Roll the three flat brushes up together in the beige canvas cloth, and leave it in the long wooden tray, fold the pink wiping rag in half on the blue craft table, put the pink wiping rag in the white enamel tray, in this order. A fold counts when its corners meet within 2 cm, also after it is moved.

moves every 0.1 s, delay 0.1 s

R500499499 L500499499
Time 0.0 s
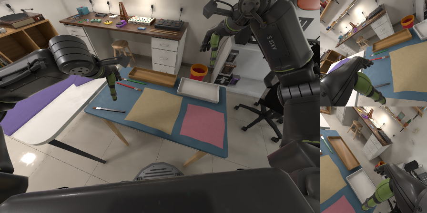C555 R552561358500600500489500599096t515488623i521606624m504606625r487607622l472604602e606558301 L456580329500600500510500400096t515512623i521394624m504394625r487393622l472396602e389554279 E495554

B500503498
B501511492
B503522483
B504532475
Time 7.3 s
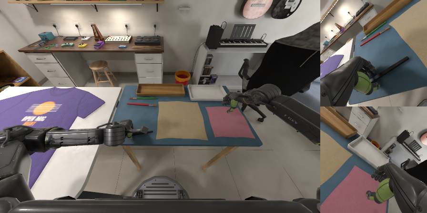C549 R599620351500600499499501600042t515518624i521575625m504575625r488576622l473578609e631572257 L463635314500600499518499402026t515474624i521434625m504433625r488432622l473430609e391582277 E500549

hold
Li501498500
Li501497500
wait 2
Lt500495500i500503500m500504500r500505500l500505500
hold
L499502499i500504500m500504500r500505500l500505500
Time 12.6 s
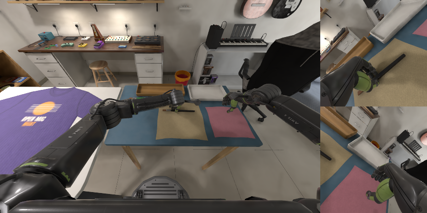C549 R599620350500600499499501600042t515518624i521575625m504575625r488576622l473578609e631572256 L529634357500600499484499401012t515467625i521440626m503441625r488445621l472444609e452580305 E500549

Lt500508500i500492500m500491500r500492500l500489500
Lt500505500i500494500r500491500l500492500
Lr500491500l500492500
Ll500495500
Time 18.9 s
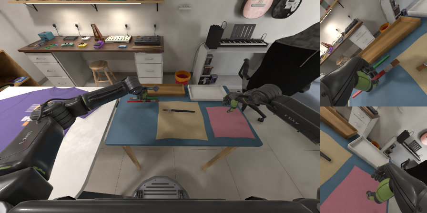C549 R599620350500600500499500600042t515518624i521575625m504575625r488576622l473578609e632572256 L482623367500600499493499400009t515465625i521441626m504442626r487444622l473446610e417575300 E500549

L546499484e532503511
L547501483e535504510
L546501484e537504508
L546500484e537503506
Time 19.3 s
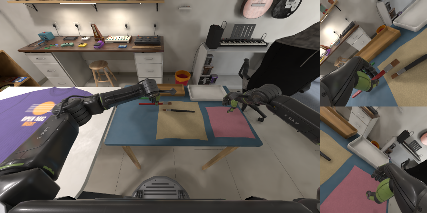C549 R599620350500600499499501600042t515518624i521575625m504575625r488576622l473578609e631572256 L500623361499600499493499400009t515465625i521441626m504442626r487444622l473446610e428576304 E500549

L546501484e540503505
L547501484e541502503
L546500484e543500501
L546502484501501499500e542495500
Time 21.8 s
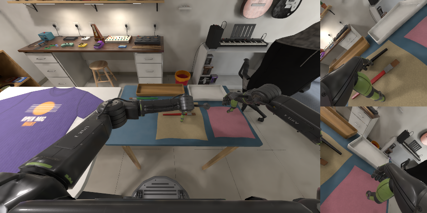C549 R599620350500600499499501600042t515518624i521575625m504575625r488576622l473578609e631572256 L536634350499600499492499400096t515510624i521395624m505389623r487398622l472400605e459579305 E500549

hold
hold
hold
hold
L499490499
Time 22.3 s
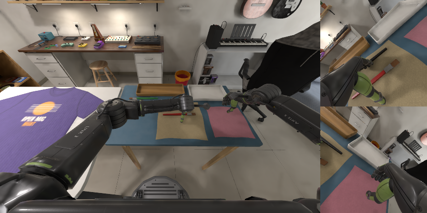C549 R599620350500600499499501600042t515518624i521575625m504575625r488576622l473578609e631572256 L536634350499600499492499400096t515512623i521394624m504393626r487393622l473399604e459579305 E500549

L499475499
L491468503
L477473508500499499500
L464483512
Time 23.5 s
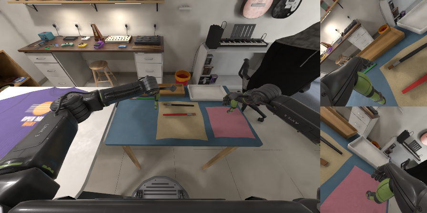C549 R599620350500600499499500600042t515518624i521575625m504575625r488576622l473578609e631572256 L494621365500600498497498400096t515512623i521394624m504393626r487393622l473399604e426572304 E500549

L452498516500498500500e473493491
L455500516500498500500
L459507514
L470515510500499500500
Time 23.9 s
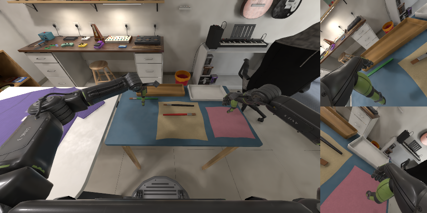C549 R599620350500600500499500600042t515518624i521575625m504575625r488576622l473578609e632572256 L473622373501600498500498400096t515512623i521394624m504393626r487393622l473399604e412571299 E500549

L485523504
L496522500
L500510499
hold
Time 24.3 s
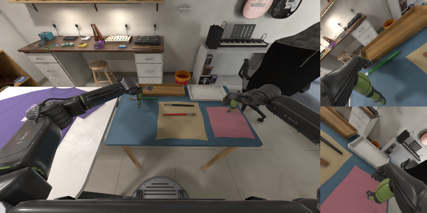C549 R599620350500600499499501600042t515518624i521575625m504575625r488576622l473578609e632572256 L469630374501600498500498400096t515512623i521394624m504393626r487393622l473399604e411574297 E500549

hold
L499499499
R487499503499501500500
R466499509496501500500
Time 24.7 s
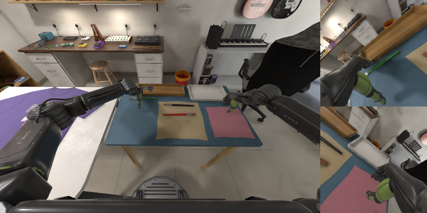C549 R599620350500600499499501600042t515518624i521575625m504575625r488576622l473578609e632572256 L469630374501600498500498400096t515512623i521394624m504393626r487393622l473399604e412575297 E500549

R450499514494500500500
R446499516493500500500
R447500515493500500500
R448499514494501499500
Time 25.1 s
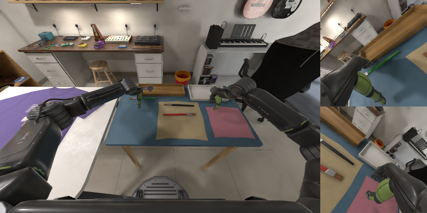C549 R578620356500600490500510600042t515518624i521575625m504575625r488576622l473578609e623580270 L469630374501600498501498400096t515512623i521394624m504393626r487393622l473399604e412575297 E500549

R447499514494501500500
R447499514494500500500
R448500515493500500500e456505536
R448500515493501500500e453502534
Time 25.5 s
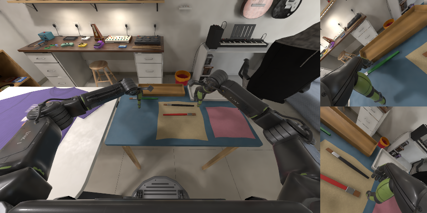C549 R553620363500598479501521598042t515518624i521575625m504575625r488576622l473578609e602583291 L469630374501600498500498400096t515512623i521394624m504393626r487393622l473399604e412575297 E500549

R447501514494500500500e452499530
R449502514494500500500
R459510510495500500500
R475520505
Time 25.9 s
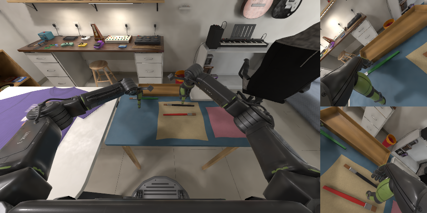C549 R532623368500595469501531595042t515518624i521575625m504575625r488576622l473578609e582582302 L469630374501600498500498400096t515512623i521394624m504393626r487393622l473399604e412574297 E500549

R489524502
R497519500
R501511499
hold
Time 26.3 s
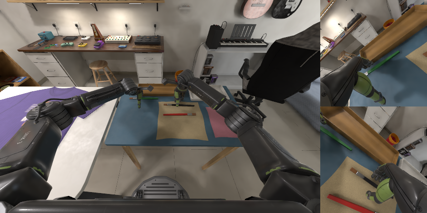C549 R529631368500595469501531595042t515518624i521575625m504575625r488576622l473578609e579585302 L469630374501600498500498400096t515512623i521394624m504393626r487393622l473399604e412574297 E500549

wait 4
R501499499
hold
R501499498
hold
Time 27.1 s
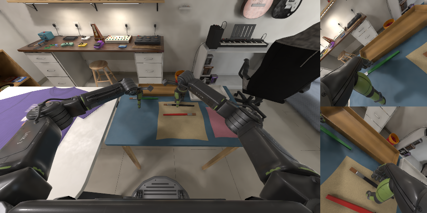C549 R529631368500595470501530595042t515518624i521575625m504575625r488576622l473578609e580585301 L469630374501600498500498400096t515512623i521394624m504393626r487393622l473399604e412574297 E500549

hold
R500499499
R500501499
R500503499
R500503499
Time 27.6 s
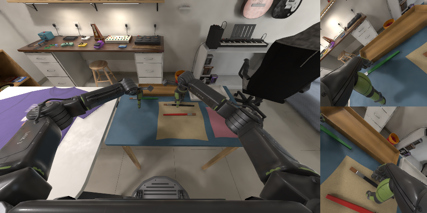C549 R529632368500595470501530595042t515518624i521575625m504575625r488576622l473578609e580585301 L469630374501600498500498400096t515512623i521394624m504393626r487393622l473399604e412574297 E500549

R500501499500500501500
R500500499
R501500498
R501500498
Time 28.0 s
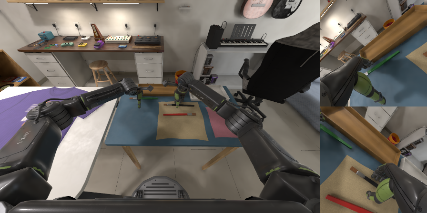C549 R529633368499595469501531595042t515518624i521575625m504575625r488576622l473578609e580586301 L469630374501600498500498400096t515512623i521394624m504393626r487393622l473399604e412574297 E500549

R500500499
R500500499
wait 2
R500499495499500500500
R500498490
R500498486
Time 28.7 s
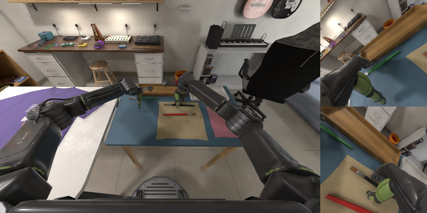C549 R529633367499595469501531595042t515518624i521575625m504575625r488576622l473578609e580586301 L469630374501600498500498400096t515512623i521394624m504393626r487393622l473399604e412574297 E500549

R501499483
R501499482
R500499482
R500499483
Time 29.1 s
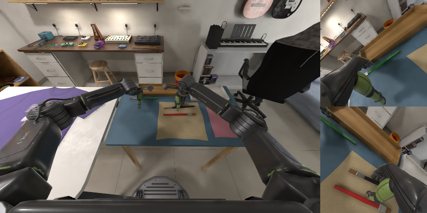C549 R530633361499595469501531595042t515518624i521575625m504575625r488576622l473578609e585588298 L469630374501600498500498400096t515512623i521394624m504393626r487393622l473399604e412575297 E500549

R499498484
R500494489
R501489496500500499500
R504484499504500499500
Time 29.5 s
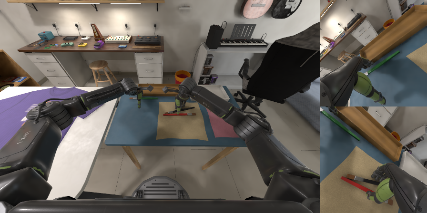C549 R530632355499595469501531595042t515518624i521575625m504575625r488576622l473578609e588589296 L469630374501600498500498400096t515512623i521394624m504393626r487393622l473399604e412575297 E500549

R507481498509500500500
R511480497513500500500e518501490
R512481496514500500500
R507488497510500500500
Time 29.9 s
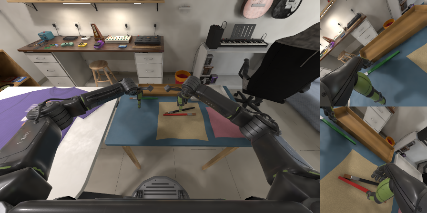C549 R533625355500598481501519598042t515518624i521575625m504575625r488576622l473578609e593588294 L469630374501600498500498400096t515512623i521394624m504393626r487393622l473399604e412574297 E500549

R502496498
hold
hold
hold
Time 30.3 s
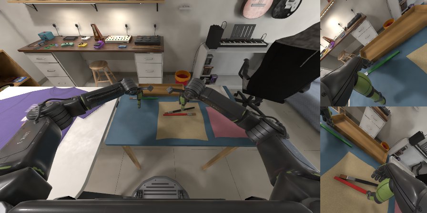C549 R534623355500599489501511599042t515518624i521575625m504575625r488576622l473578609e597588292 L469630374501600498501498400096t515512623i521394624m504393626r487393622l473399604e412574297 E500549

R500498499
hold
hold
hold
R517502507494498500500
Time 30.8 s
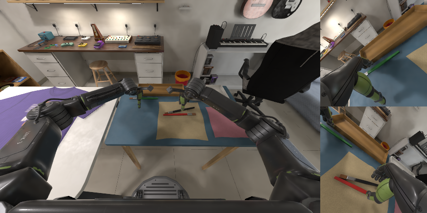C549 R534622355500599489501511599042t515518624i521575625m504575625r488576622l473578609e597588292 L469630374501600498500498400096t515512623i521394624m504393626r487393622l473399604e412574297 E500549

R534506515488496500500
R538509518486496500500
R531512515488496500500
R518515508493497500500
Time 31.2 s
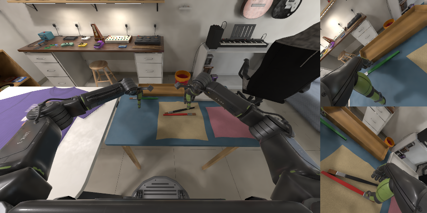C549 R545625360501597475497525597042t515518624i521575625m504575625r488576622l473578609e598584293 L469630374501600498500498400096t515512623i521394624m504393626r487393622l473399604e412574297 E500549

R507516501
R501513493501501499500
R500507488501502499500
R499502484500503500500
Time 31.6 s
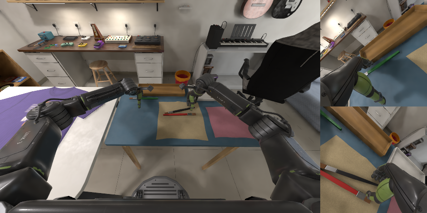C549 R550632361502595469495531595042t515518624i521575625m504575625r488576622l473578609e599585292 L469630374501600498500498400096t515512623i521394624m504393626r487393622l473399604e412574297 E500549

R499499483500503500500e506507492
R499495487500503500500
R499492491501503500500
R502486496504502500500
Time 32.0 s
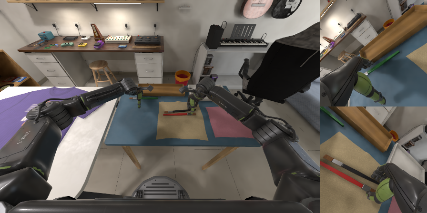C549 R550631354501595469499531595042t515518624i521575625m504575625r488576622l473578609e602587289 L469630374501600498500498400096t515512623i521394624m504393626r487393622l473399604e412574297 E500549

R505481498507501500500
R509477497513501500500
R512477495516500500500
R508485496510500500500
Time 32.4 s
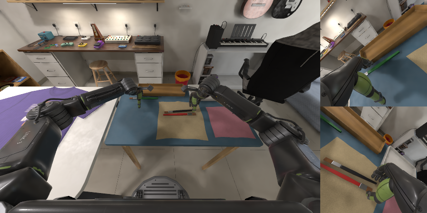C549 R552625354500598480501520598042t515518624i521575625m504575625r488576622l473578609e607585286 L469630374501600498500498400096t515512623i521394624m504393626r487393622l473399604e412574297 E500549

R502494498503500500500
hold
hold
hold
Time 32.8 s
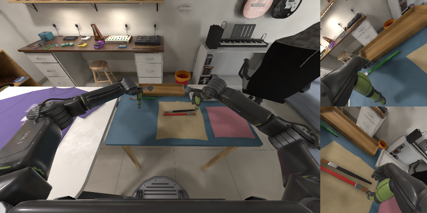C549 R554621354500599490501510599042t515518624i521575625m504575625r488576622l473578609e610584283 L469630374501600498501498400096t515512623i521394624m504393626r487393622l473399604e412574297 E500549

hold
R500499499
R500500499
hold
hold
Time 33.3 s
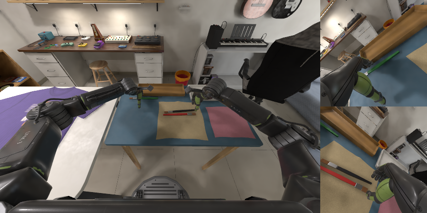C549 R554622354500599489501511599042t515518624i521575625m504575625r488576622l473578609e610585283 L469630374501600498500498400096t515512623i521394624m504393626r487393622l473399604e412574297 E500549

hold
L500501499
L501506500
L501510500501500501500
L500511499
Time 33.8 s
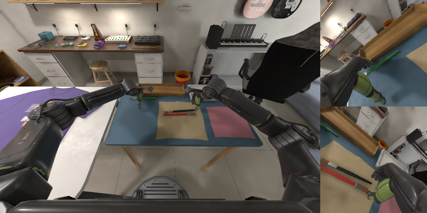C549 R554622354500599489501511599042t515518624i521575625m504575625r488576622l473578609e610585283 L469632374500600498500498400096t515512623i521394624m504393626r487393622l473399604e412575297 E500549

L499508499
L499502499
L500499499
L500500499
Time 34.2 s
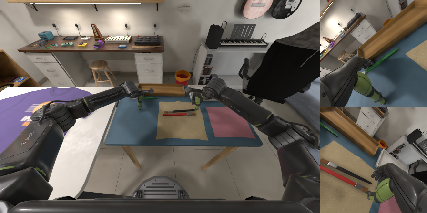C549 R554622354500599489501511599042t515518624i521575625m504575625r488576622l473578609e610585283 L469634374500600499501499400096t515512623i521394624m504394626r487393622l473399604e413577297 E500549

L500501499
L499502499
Lm501500500
L499502499
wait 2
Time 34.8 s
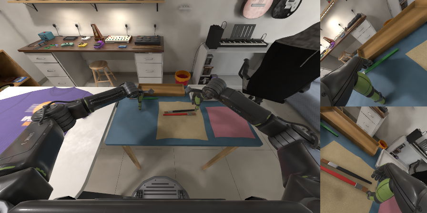C549 R554622354500599489501511599042t515518624i521575625m504575625r488576622l473578609e610585283 L469635374500600500501500400096t515512623i521394624m504394625r487393622l473399604e413577297 E500549

L500500495498500500500t500495501i500505501m500506500r500506500l499506503
L500498491t500488501i500512501m500512500r500512500l500511505
L500498490499500499500t500486501i500514501r500512500l500512504
L500498492t500487500i500512500m500512500r500512500l500512502
L500497496t500488500i500511500m500512500r500512500l500512500
